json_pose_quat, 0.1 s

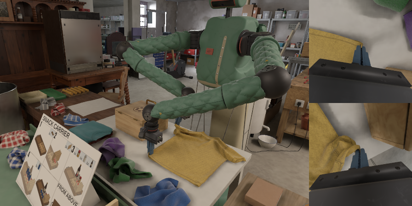R 479 9 64, 1 -29 -96, 1 -96 29, 3. L 770 111 31, 0 -2 -100, 14 -99 2, 3. Camera 1325 798 616, -60 -72 -35, -77 63 2
{"right": {"position": [0.479, 0.009, 0.064], "rotation": [0.147, 0.989, 0.005, 0.004], "gripper": 0.003}, "left": {"position": [0.770, 0.111, 0.031], "rotation": [0.008, 0.997, 0.072, 0.000], "gripper": 0.003}}

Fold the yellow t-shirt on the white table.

{"right": {"position": [0.471, 0.021, 0.089], "rotation": [0.129, 0.990, -0.064, -0.008], "gripper": 0.002}, "left": {"position": [0.770, 0.117, 0.041], "rotation": [0.024, 0.997, 0.072, 0.003]}}
